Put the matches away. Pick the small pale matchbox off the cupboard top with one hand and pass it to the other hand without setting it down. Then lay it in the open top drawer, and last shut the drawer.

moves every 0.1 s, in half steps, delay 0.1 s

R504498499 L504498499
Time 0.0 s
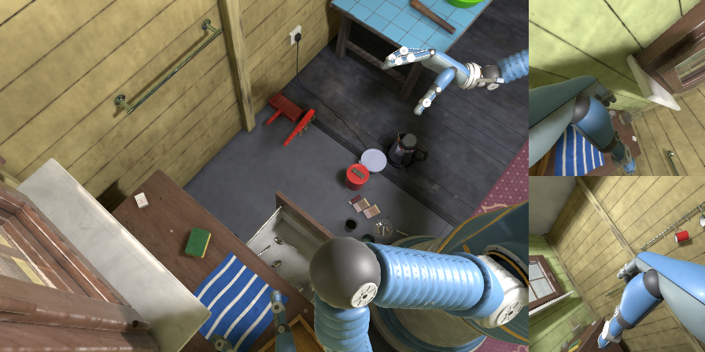C568 R602800450416516448447458573154t526483696i537667699m507668700r478668694e756738455 L473775265451527583580477555153t526517696i537333698m507332700r478331694e525663274

Li499500500m500503500
Li496500500m500531498r500517502
Li493500499m501569477r500566490
Li492500499m503584440r502593454
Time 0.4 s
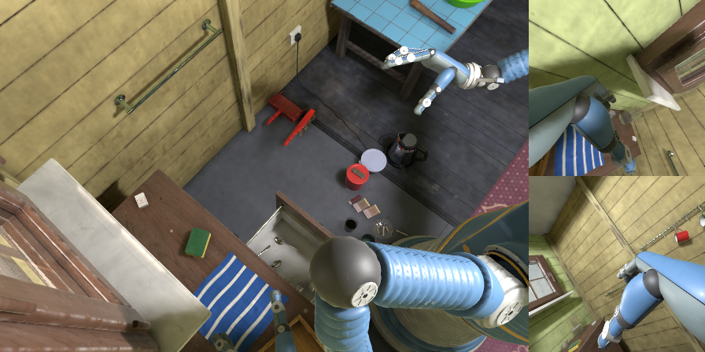C568 R602800451416516448447458573154t526483696i537667699m507668700r478668694e756737455 L473775265451527583580477555147t526517696i534333698m507354698r478344695e525663274

Li494500499m503559434r504576417
Li497500500m503524455r504533428
Lm501506483
Lm500502490r500500490
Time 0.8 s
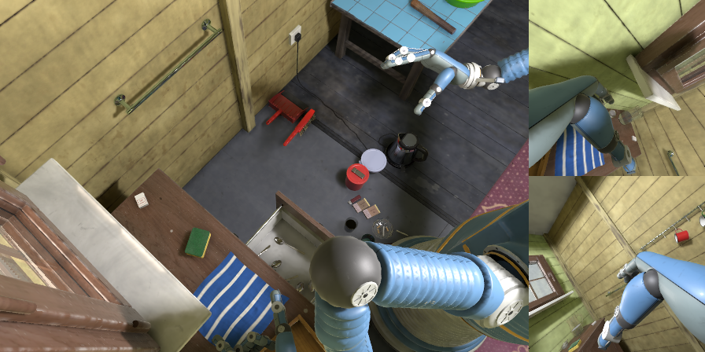C568 R602800451416516448447458573154t526483696i537667699m507668700r478668694e756737455 L473775265451527583580477555110t527518696i527333697m511429628r482435611e525663274

R502500498 Lm500500493
Ri499500500m500497500
Ri496500500m500469498r500484502
Ri493500499m501431477r500434490 Lm500500499
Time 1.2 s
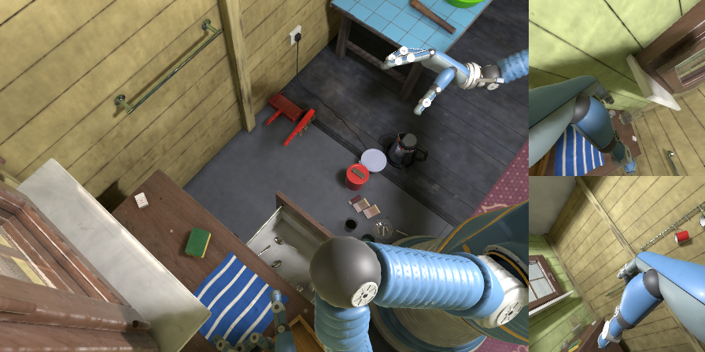C568 R602800450416516448447458573154t526483696i536667698m507665700r478668694e756737455 L473775265451527583580477555110t527518696i527333698m511430620r481436607e525663274

Ri492500499m503416440r502407454
Ri494501499m503441434r504423417
Rm503476455r504467428
Ri499500500m501494483
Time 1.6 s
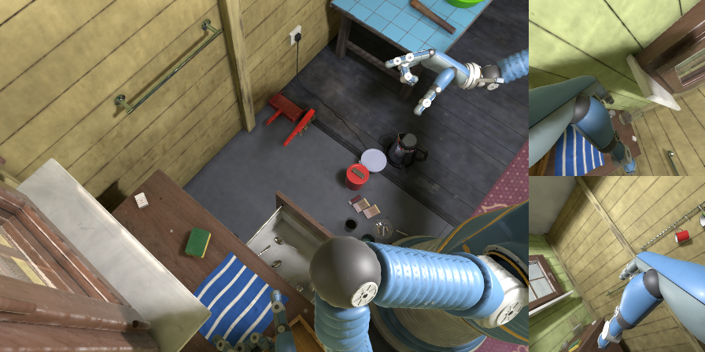C568 R602800450416516448447458573112t526483696i527668697m510573635r481565627e756737455 L473775265451527583580477555110t527518696i527333698m511430620r481436607e525663274

Rm500498490
Rt500501500i500499500m500500493r500500498 Lt500499500
Rt500509502i499491503m500500495 L498504509t500491502i499508502
Rt500514502i500486502 L487514525500496500500t500486502i499511502
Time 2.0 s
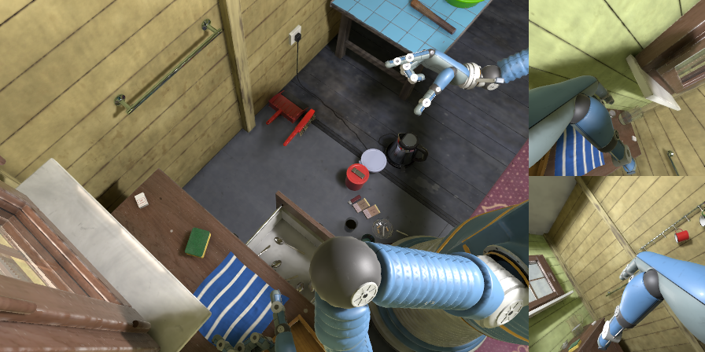C568 R602800450416516448447458573110t527483696i527666698m510570621r482565607e756738455 L473775265451527583580477555109t527517696i527334698m511430620r481436607e525663274

Rt500513501i500482501 L472528549500494502500t500486501i500510501
Rt500508500i500488500 L458540570500492500500t500492500i500512500
Ri500489500 L449550585500490500500i500512500
R504498499i500487500 L442556594500490498500i500512500
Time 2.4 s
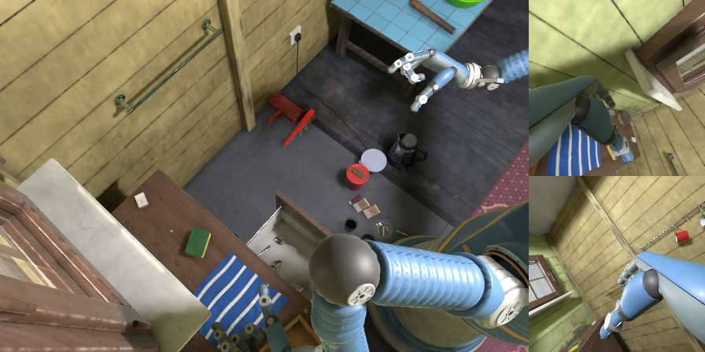C568 R602800450416516448447458573083t527499701i527647700m511570620r482565607e756738455 L468779272449526582579478557084t527501701i526351700m511430620r481436607e524664275

Rt500504498i500488500 L439558599500488498500t500496498i500512500
Rt500510500i500488500 L438560601500488498500t500490500i500512500
Rt500512500i500488500 L436560602498490498500t500488500i500512500e474534542
Rt500512500i500490500 L434560600497490497500t500488500i500512500e473538547
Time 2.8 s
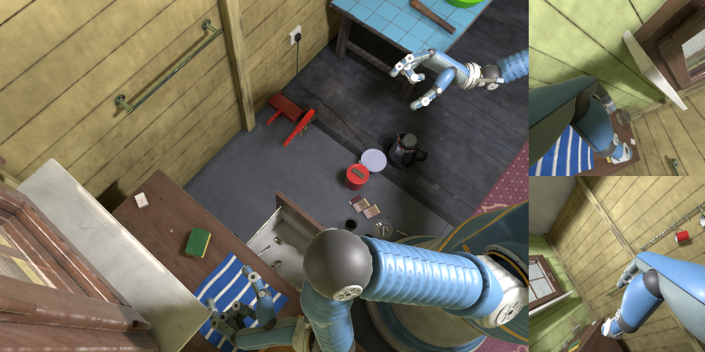C568 R602800450416516448447458573069t527506698i527630700m511570620r482565607e756737455 L458788286444526579576477561070t527494698i526367700m511430620r481436607e522666278

R504500499t500511500i500495500 L434558600497490497500t500489500i500512500e474540551
Rt500511500i500497500 L432558601497490495500t500489500i500512500e474544551
Rt500511500 L434558600497490495500t500489500i501511500e475546554
Rt500499500 L431560599495492495500t500490500i500505500e474552559
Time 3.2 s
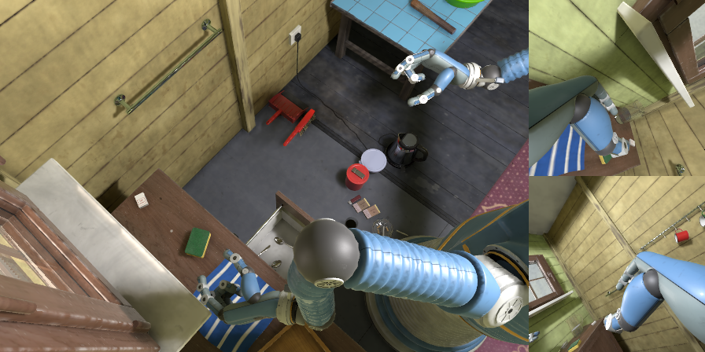C568 R602800450416516448447458573050t527520698i527623700m511570620r482565607e756737455 L447797301440527575572477565048t527480698i527382700m511430619r481436607e519671283

Rt500506500i500490499m500500497r500500497 L431560599495492495500t500490500i500504500e473558563
Rt500503500i499500500m500501500r500500499 L429560599495492495500t500489500i500502500e475558567
Rt500506500m500500501 L429558599494492493500t500497499i500506499r500500499e478560570
Rr500500501 L429558597494492493500t501488498i502514497m500500496r500499496e481562576
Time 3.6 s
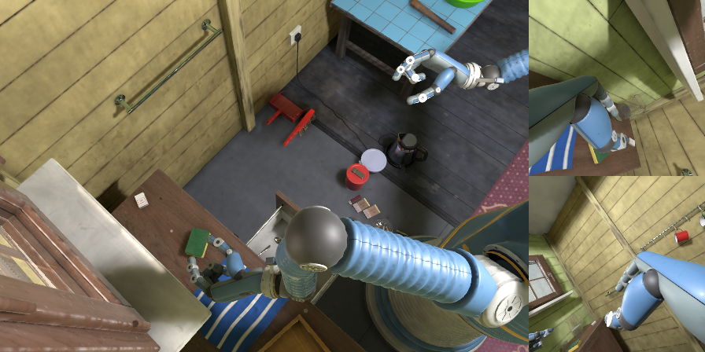C568 R602800450416516448447458573044t527525698i527619700m511570619r482565605e756737455 L436806316438529572569478569033t526467698i527386700m511430619r481436607e515678291

Ri500501500r500500501 L427558598494492493500t500495500i500503500m500500499r500500499
L426558596492492493500t501489499i501506499m500500497r500500497
L426558596492492493500t499503501i498492501m500500503r500500502
L424558596492492491500
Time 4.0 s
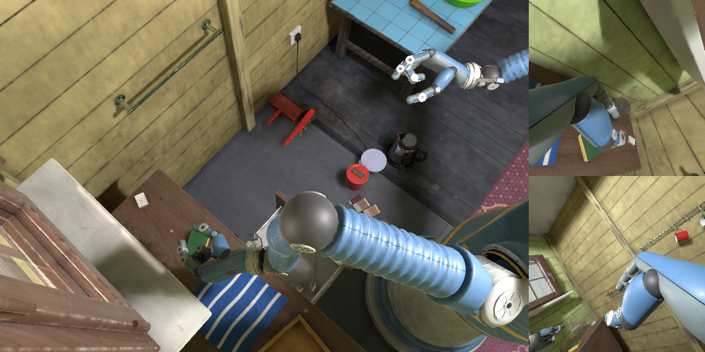C568 R602800450416516448447458573043t527527698i527622700m511570620r482565606e757737455 L424816330435533569566478572019t527458697i529395699m511430616r481435604e513685300

L424558596492494491500i499493501r500500503e496580595
L424556594492494491500
L424556594490494492500
L424558592490494490500
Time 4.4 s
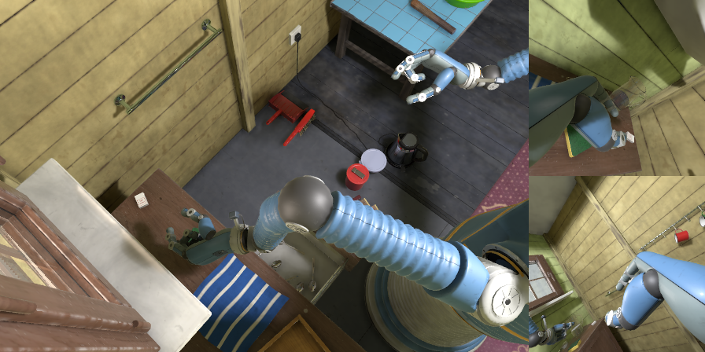C568 R602800450416516448447458573043t527527698i527622700m511570620r482565606e757737455 L412825344434537566562478575028t526463698i528387700m511430620r481435607e513694312

L422558592490494490500
L422556592490494490500
L421556591490494490500
L421554591490494490500
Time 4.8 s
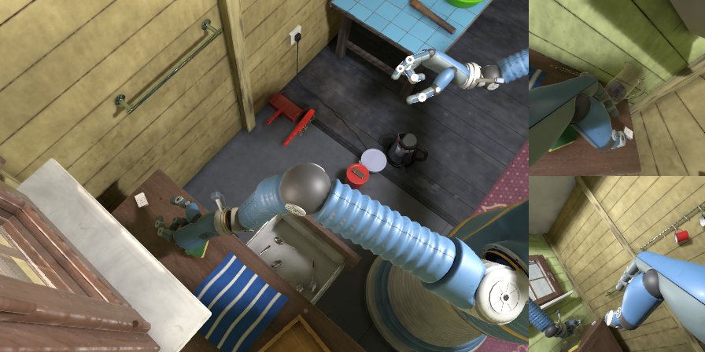C568 R602800450416516448447458573043t527527698i527622700m511570620r482565606e757737455 L399834357434543562559479578029t526463698i528387700m511430620r481435607e514704323

L422554586488494490500
L428550583488494490500
L440544574490496492500e515644552
L453536565492498493500e503634524
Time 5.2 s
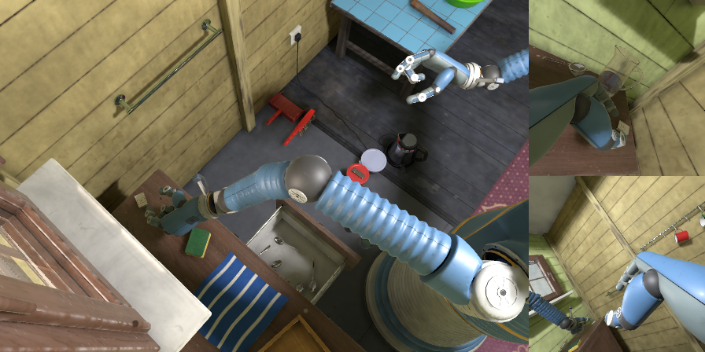C568 R602800450416516448447458573043t527527698i527622700m511570620r482565606e757737455 L386844369435550557555480581029t526463698i528387700m511430620r481435607e516719335

L471524547495498495500
L485512524
hold
hold
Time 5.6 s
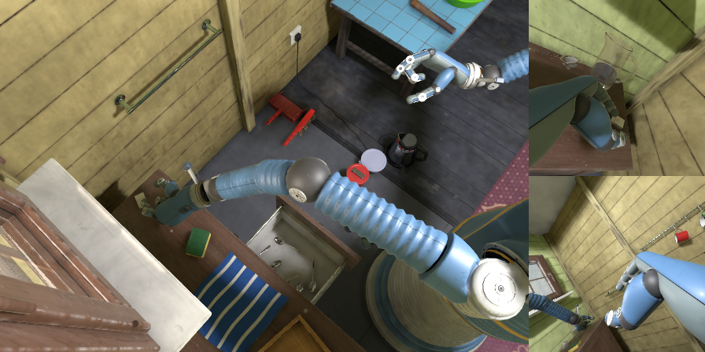C568 R602800451416516448447458573043t527527698i527622700m511570620r482565606e757737455 L381848377436553555554480582029t526463698i528387700m511430620r481435607e517730339

hold
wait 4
R505498497
hold
hold
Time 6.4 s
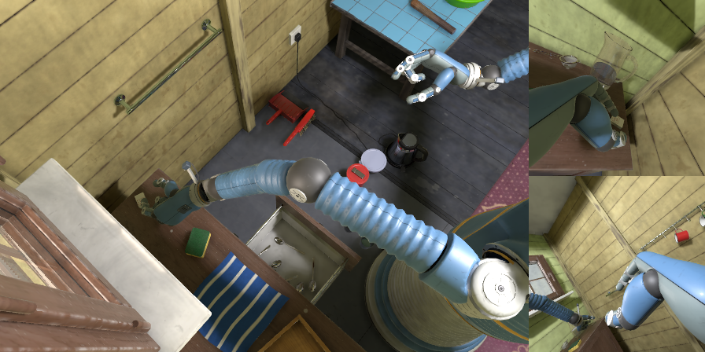C568 R602800450416516448447458573043t527527698i527622700m511570620r482565606e757737455 L380848378436553555554481582029t526463698i528387700m511430620r481435607e517731339

hold
L507496496
L497502507
L485508517
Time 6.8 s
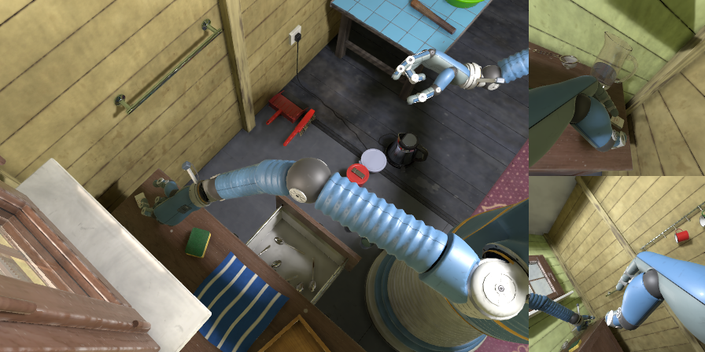C568 R602800450416516448447458573043t527527698i527622700m511570620r482565606e757737455 L380848377436553555554481582029t526463698i528387700m511430620r481435607e517731339

L477516527
R504500499 L475518528500502502500
L484522522
L494522511500502502500
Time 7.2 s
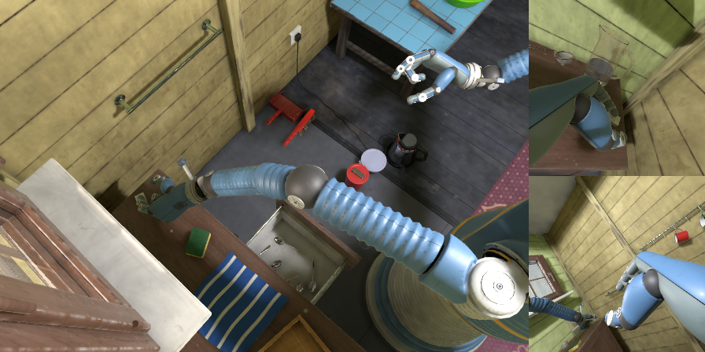C568 R602800450416516448447458573043t527527698i527622700m511570620r482565606e757737455 L375851382436554555554481582029t526463698i528387700m511430620r481435607e516739338

L504520501
L512518497
hold
hold
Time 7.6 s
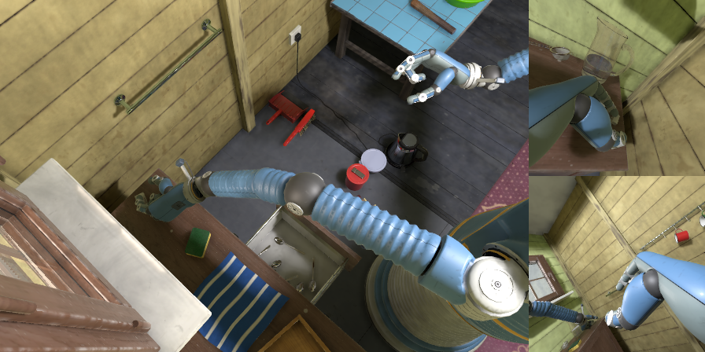C568 R602800450416516448447458573043t527527698i527622700m511570620r482565606e757737455 L373855383436553555554481582029t526463698i528387700m511430620r481435607e516746336

hold
hold
hold
L516498497
L516500497
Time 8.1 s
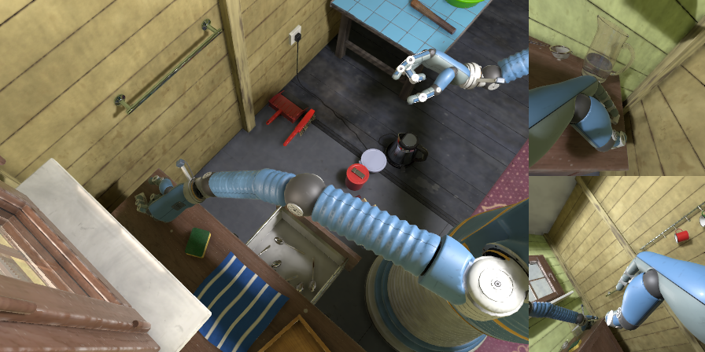C568 R602800450416516448447458573043t527527698i527622700m511570620r482565606e757737455 L373856383436553555554481582029t526463698i528387700m511430620r481435607e516748336

hold
L518500496
Li499499500
Li498498501
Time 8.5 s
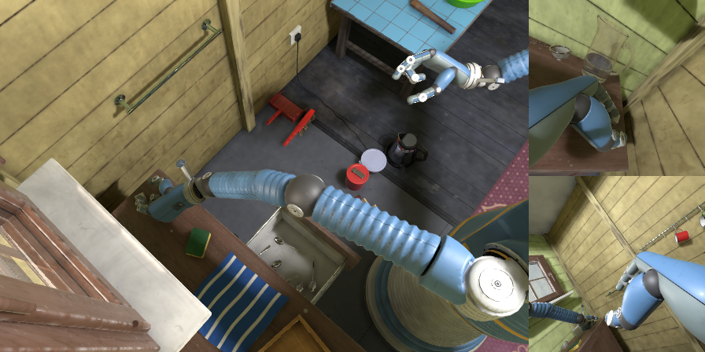C568 R602800450416516448447458573043t527527698i527622700m511570620r482565606e757737455 L373856383435553555554481582028t526464698i528388699m511430620r481435607e516749336

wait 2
L526500498500500498500
L532502497500498498500i498497500
L544502497499496496500
L552502495499496496500i498497500
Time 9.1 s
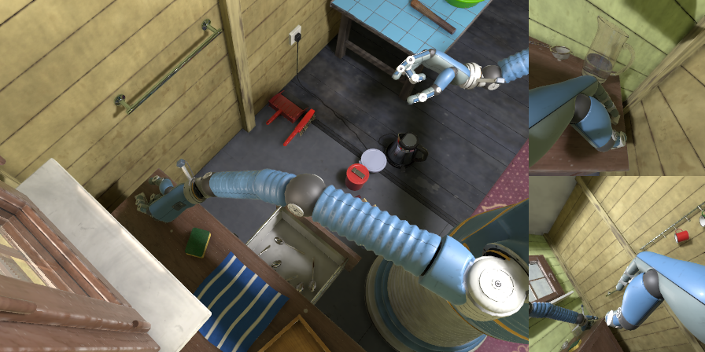C568 R602800450416516448447458573043t527527698i527622700m511570620r482565606e757737455 L374856383435553554554482582028t526464698i527388700m511430620r481435607e516748336

L562502493497494495500
L568504492497492495500i498496500
L578504491497490495500e515502523
L584504490499488494500
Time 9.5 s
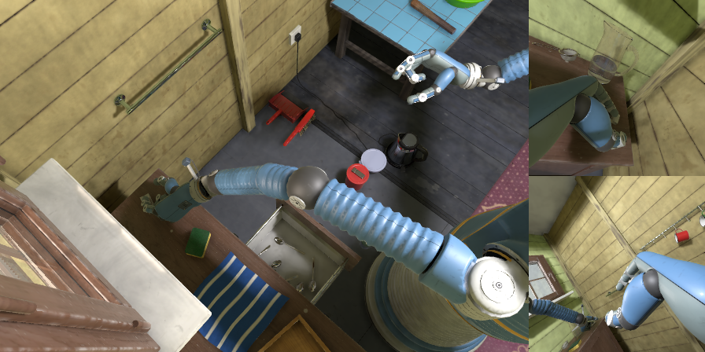C568 R602800450416516448447458573043t527527698i527622700m511570620r482565606e757737455 L379856382434555552551482584029t526464698i527387700m511430620r481435607e518742339

L593506486499486496500
L599506485501484496500
L606506479500482498500
L613506476502480498500
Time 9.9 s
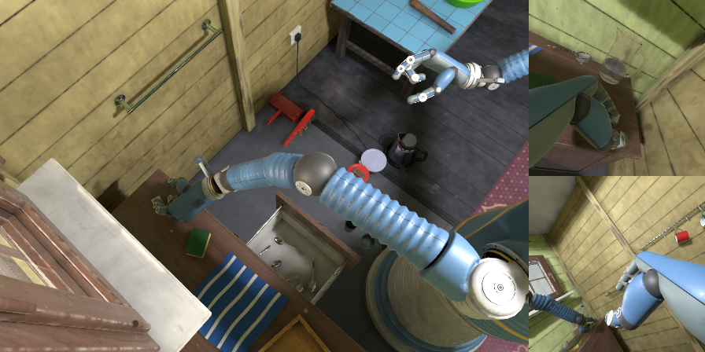C568 R602800450416516448447458573043t527527698i527622700m511570620r482565606e757737455 L390856380432556547546482587029t526464698i527386700m511430620r481435607e522735345

L620506470500478498500
L627506464502476498500i499498500e529492533
L632506459502474498500e532494534
L637506452502472498500e531492530
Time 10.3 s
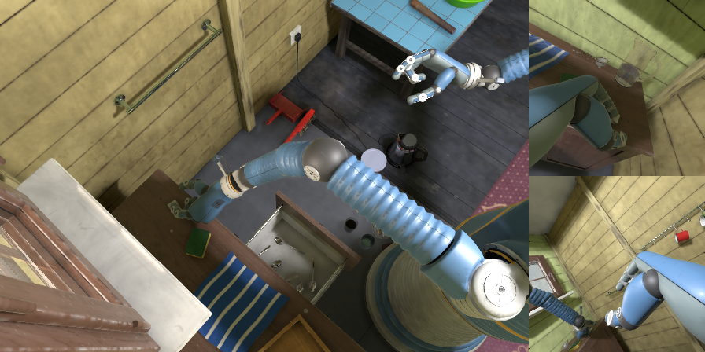C568 R602800450416516448447458573043t527527698i527622700m511570620r482565606e757737455 L406856376427555540537482591029t526464698i527387700m511430620r481435607e528727351

L635506444499472496500e528490525
L634506437499472496500e523496522
L627506426499476496500i498497501e523494520
L624508418502480498500e520494516
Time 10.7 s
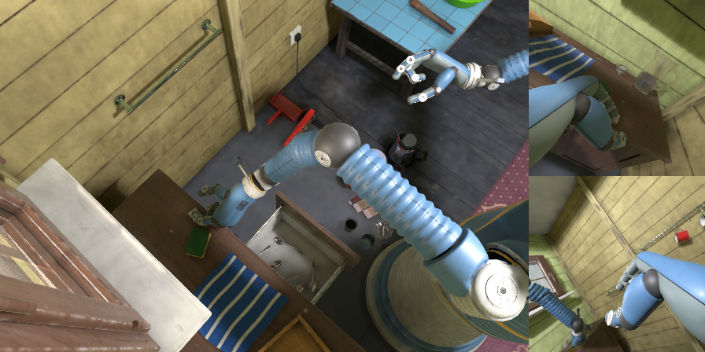C568 R602800450416516448447458573043t527527698i527622700m511570620r482565606e757737455 L425856368422555530524482595029t526464698i527387699m511430620r481435607e535721357

L620508409e520496516
L617508405502490500500
L614508402500492500500
L614508400500494502500
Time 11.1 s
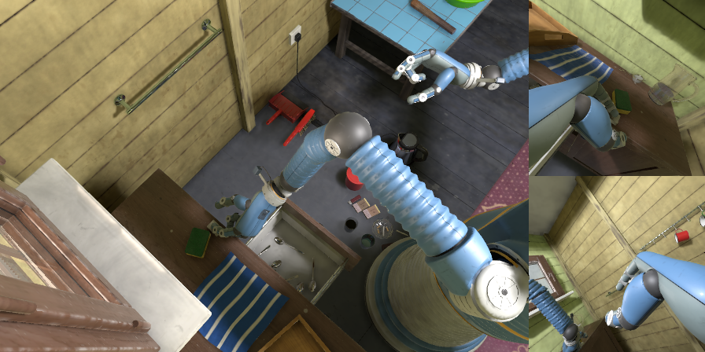C568 R602800450416516448447458573043t527527698i527622700m511570620r482565606e757737455 L442856356420555524516482597028t526464698i527389700m511430620r481435607e540716360

L614510400500494502500i498494500
L614510400501492504500i497494500
L616510401e518526519
L616508401500490502500i497493501e518530519
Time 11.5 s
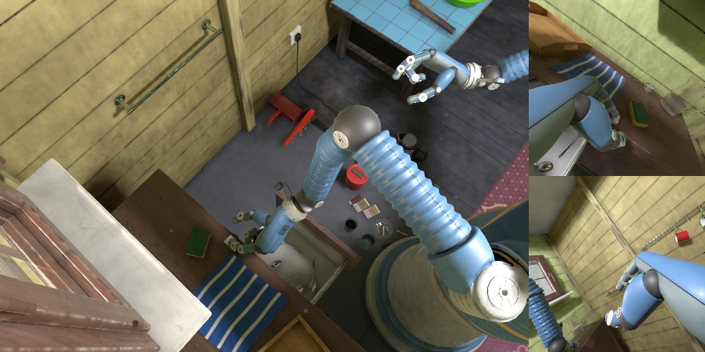C568 R602800450416516448447458573043t527527698i527622700m511570620r482565606e757737455 L458856341418553522515482597028t526464698i528389699m511430620r481435607e545715364

L616510403500490502500
L616510403501488504500i497492501
L614510404501486504500
L612510404501486504500
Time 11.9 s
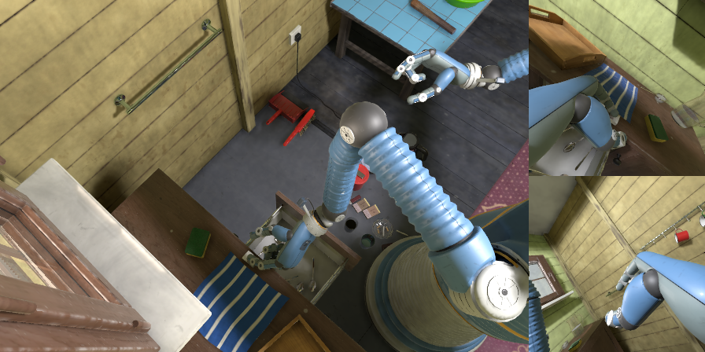C568 R602800450416516448447458573043t527527698i527622700m511570620r482565606e757737455 L474856327416550519512482598028t526464698i527388700m511430620r481435607e549717367

L609510409500486502500i497492501
L604510412500486502500e509546512
L599510417500486502500e506544511
L593510421502486502500e506544509
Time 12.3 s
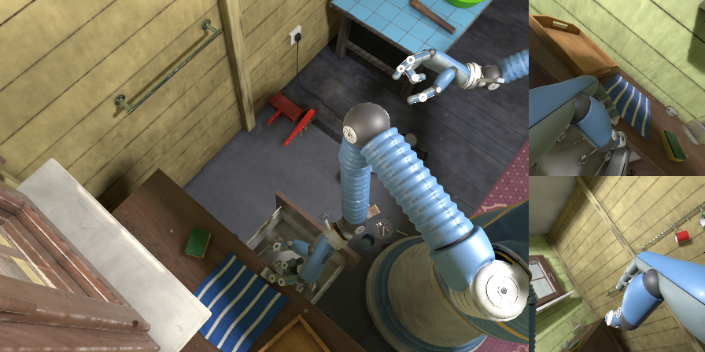C568 R602800450416516448447458573043t527527698i527622700m511570620r482565606e757737455 L489856314413548514506483598029t526464698i527388700m511430620r481435607e552723370

L586510426502486502500i497492500e503544505
L581510429502486500500
L576510435502486500500
L569510440502488500500i497492501
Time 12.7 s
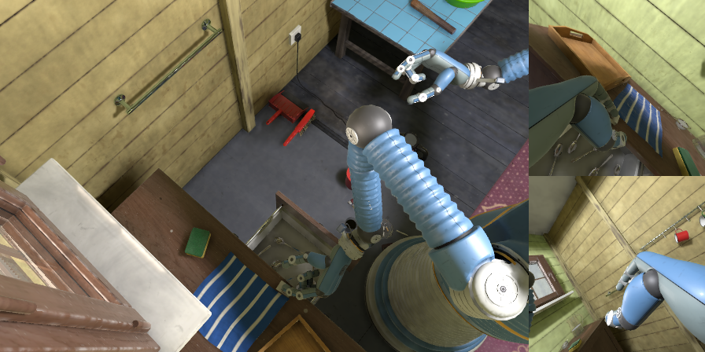C568 R602800450416516448447458573043t527527698i527622700m511570620r482565606e756737455 L502857303411545508500483599029t526464698i527388699m511430620r481435607e555730373

L564510445502488500500
L557510449502488500500
L550510455
L545510460503490497500
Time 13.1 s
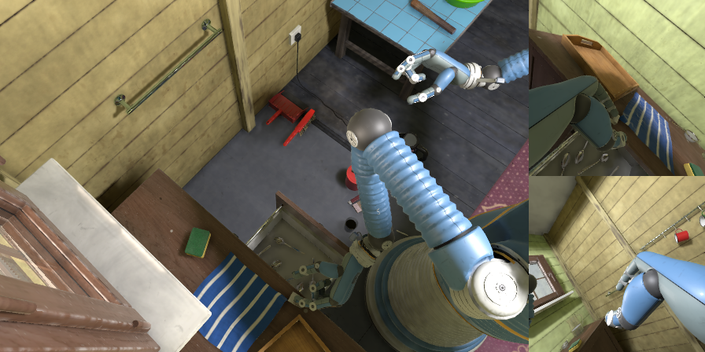C568 R602800450416516448447458573043t527527698i527622700m511570620r482565606e756737455 L511857294410544503496484599029t526464698i527387700m511430620r481435607e556735373

L540508465503492497500i496492501
L533508471503492497500
L528508476
L522510481503494497500
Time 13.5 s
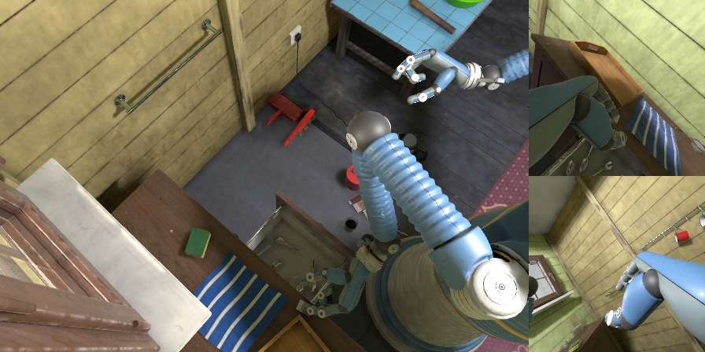C568 R602800450416516448447458573043t527527698i527622700m511570620r482565606e756737455 L516857289410544500492484598030t526464698i527386700m511430620r481435607e556738373

hold
L511510494
Li496494500
hold
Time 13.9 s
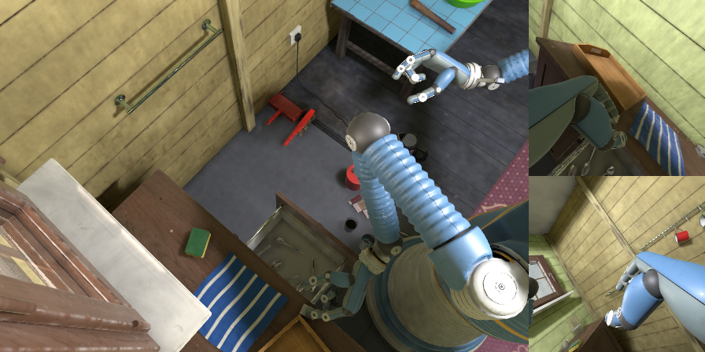C568 R602800450416516448447458573043t527527698i527622700m511570620r482565606e756737455 L519857286410544498490485598030t526464698i527386700m511430620r481435607e556740373

L504510499
Li496495500
hold
Re488524503
Re503540497
Re517556494
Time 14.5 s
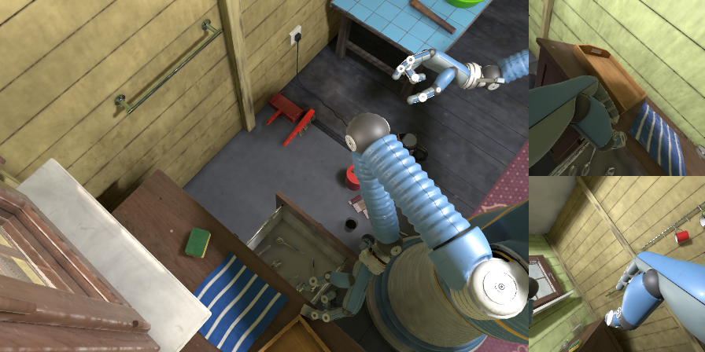C568 R602800450416516448447458573043t527527698i527622700m511570620r482565606e756737455 L519857286410544497489485598029t526464698i527387700m511430620r481435607e556740373

Re523564491
Re523560491
Re522564489
Re514558491
